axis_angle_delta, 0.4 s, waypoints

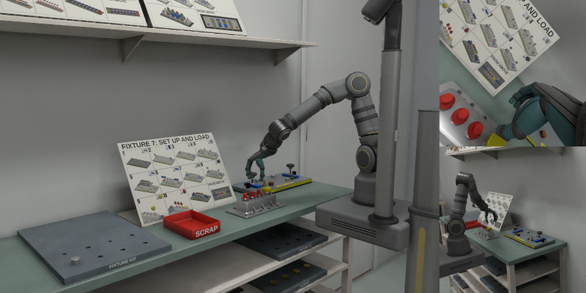R 401 249 110, 0 0 -100, 100 1 0, 45, tips 13 11 104, 18 68 105, 3 69 105. Base. Camera -634 1307 463, 75 -64 -16, -65 -76 -1

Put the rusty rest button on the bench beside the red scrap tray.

position: 6.3 -8.6 0.0; rotation: -0.01 0.03 -1.00 2.3; gripper: 2.5; thumb: 0.1 1.0 -0.1; index: 0.0 -0.7 -0.1; middle: 0.0 -0.6 0.0
base: 0.0 0.0 0.0
